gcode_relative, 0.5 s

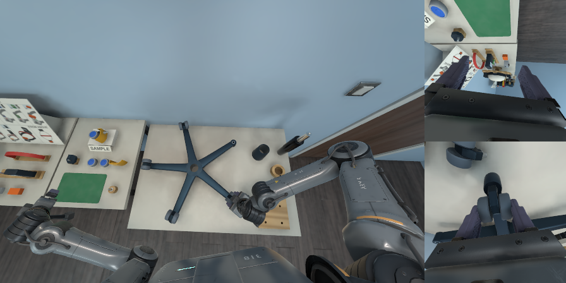R 186 -112 137, 21 19 -96, -69 73 -1, 55. L 285 690 267, 35 61 -71, -87 50 0, 94. Base. Head -8 69. Camera 215 -8 915, 36 -5 -93, -14 -99 0

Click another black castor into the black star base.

T1 G91 G1 X-66.7 Y103.0 Z-1.3 A7.0 B-7.5 C-26.6 S45.6
